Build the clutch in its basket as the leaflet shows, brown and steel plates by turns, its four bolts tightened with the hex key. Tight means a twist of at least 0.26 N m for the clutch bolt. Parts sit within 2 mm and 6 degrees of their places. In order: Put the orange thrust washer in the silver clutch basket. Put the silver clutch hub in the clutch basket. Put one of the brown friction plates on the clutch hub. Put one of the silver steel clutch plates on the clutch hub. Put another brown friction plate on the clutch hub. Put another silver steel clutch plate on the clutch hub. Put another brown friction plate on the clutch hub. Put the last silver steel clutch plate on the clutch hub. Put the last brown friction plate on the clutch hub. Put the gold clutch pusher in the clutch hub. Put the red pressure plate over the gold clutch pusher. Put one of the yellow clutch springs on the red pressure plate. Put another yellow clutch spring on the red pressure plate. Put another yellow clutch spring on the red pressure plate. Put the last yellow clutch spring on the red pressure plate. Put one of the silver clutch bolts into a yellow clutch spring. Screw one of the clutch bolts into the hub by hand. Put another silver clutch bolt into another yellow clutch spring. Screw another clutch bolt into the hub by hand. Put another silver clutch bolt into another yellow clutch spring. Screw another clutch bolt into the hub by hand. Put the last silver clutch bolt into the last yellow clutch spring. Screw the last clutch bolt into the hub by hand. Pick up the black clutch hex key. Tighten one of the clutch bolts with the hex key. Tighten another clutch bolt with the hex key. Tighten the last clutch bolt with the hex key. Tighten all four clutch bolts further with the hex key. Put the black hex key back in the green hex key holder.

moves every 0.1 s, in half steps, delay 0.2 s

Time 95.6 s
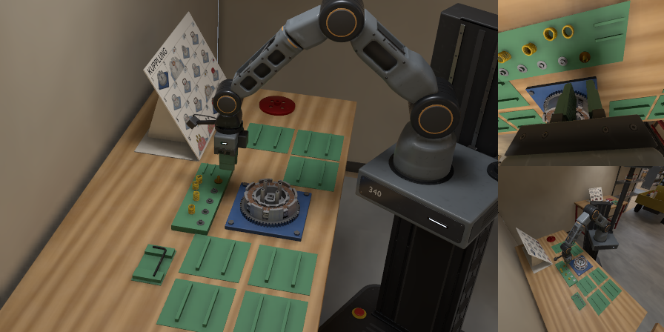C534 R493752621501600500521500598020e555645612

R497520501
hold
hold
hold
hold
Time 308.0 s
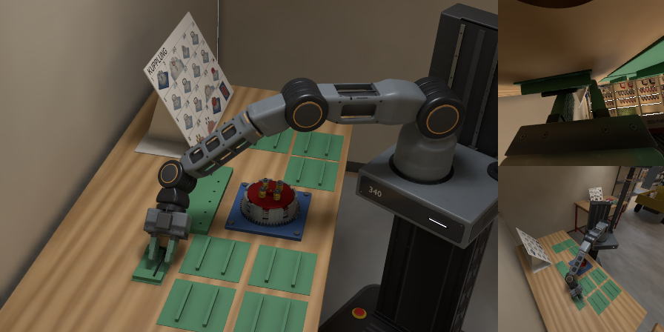C534 R459767543485564425598500480024e537690592

hold
hold
hold
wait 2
R500478500
R500452500
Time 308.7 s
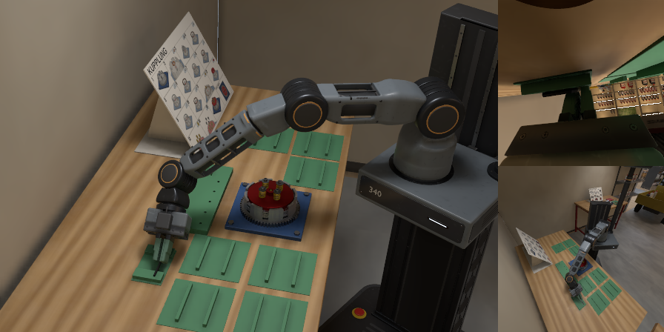C534 R459767543485564425598500480005e537690592

R505424504
R513408511503500499500
R528406523520498497500
R545414535538496495500
R558420546547496494500
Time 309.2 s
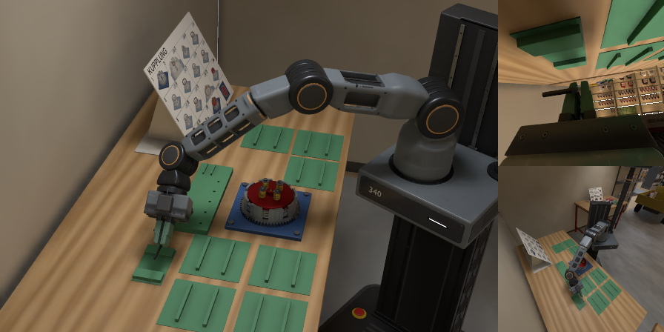C534 R460750545484566427598500479005e541670592

R565428556552496491500
R573442563557496489500
R581458570564494489500
R588478575570494489500
R592492580574496489500
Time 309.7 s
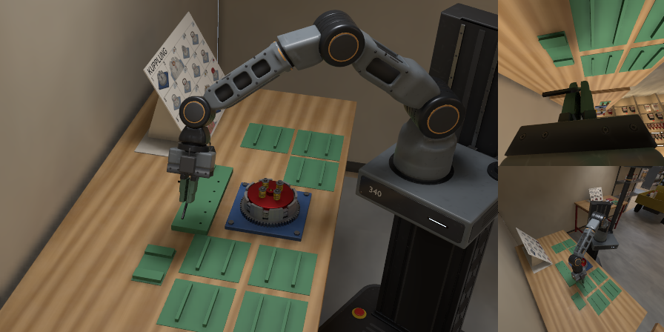C534 R478731559491593464599503483005e557643591

R592502580575496487500
R592502580575494487500
R590502580574494489500
R586502578570496489500
R569512563558496491500
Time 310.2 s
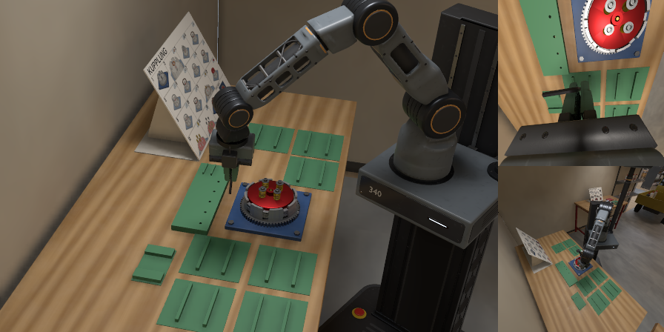C534 R500729579501597523599502489005e567635588

R548524543543496494500
R526534522525498496500
R510536508
R501524503
hold
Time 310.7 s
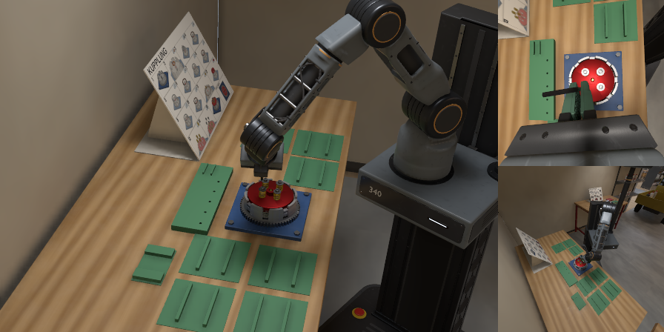C534 R516735593505577564600500492005e567636583

hold
hold
hold
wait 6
R501504498
R503506497500502500500
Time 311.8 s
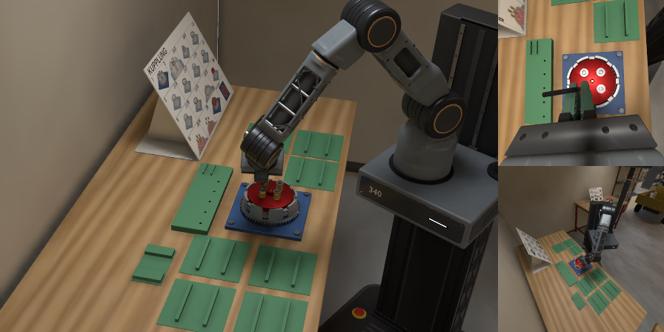C534 R516737593505577564600500492005e567637583

hold
hold
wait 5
R498502499
R498506499
R500508500
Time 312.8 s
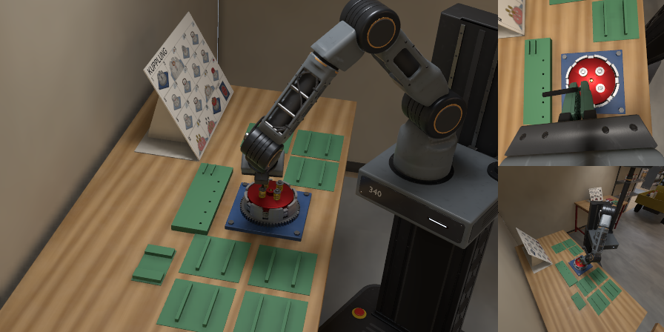C534 R516738593506577564600500491005e566637583

R500508500
R500506500
R500508500
R500506500
R500500500
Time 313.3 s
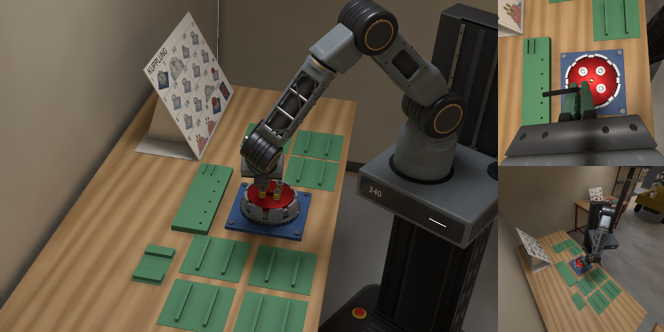C534 R516740593506576564600500491005e565638582

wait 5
R500500500500500500522
hold
hold
hold
hold
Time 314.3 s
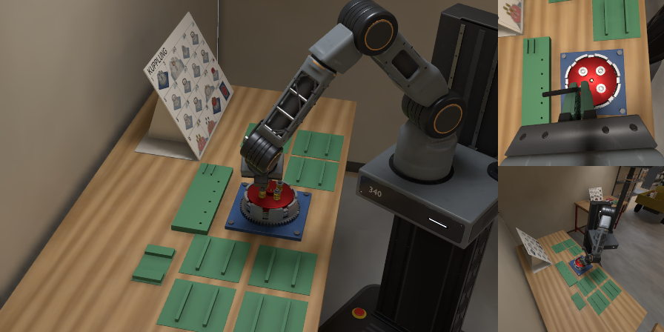C534 R516740593506576564600500491005e565638582

hold
hold
R498492493
R498478482
R498462476
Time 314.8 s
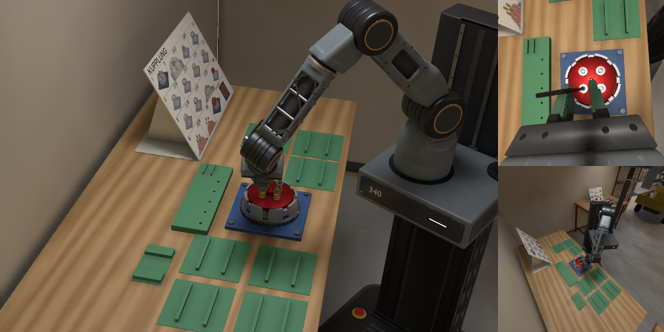C534 R516739592506576564600500491027e565638582

R499448480500498500500
R495448492491484495500
R492462504480462484497
R492478510472444477500
R490488509467432473500
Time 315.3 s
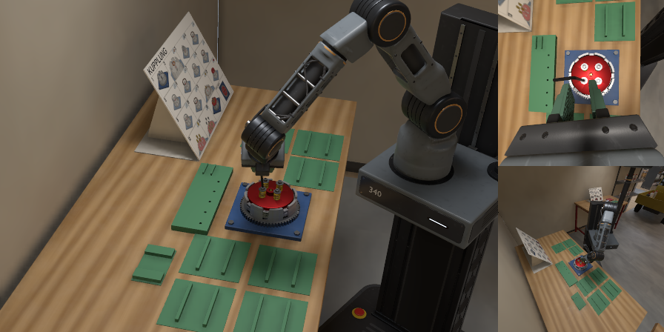C534 R515728589501581559600494506027e573632585

R490492509464426470500
R492494510464424470500
R492496510464424470500
R494494511462424469500
R494494511464426470500
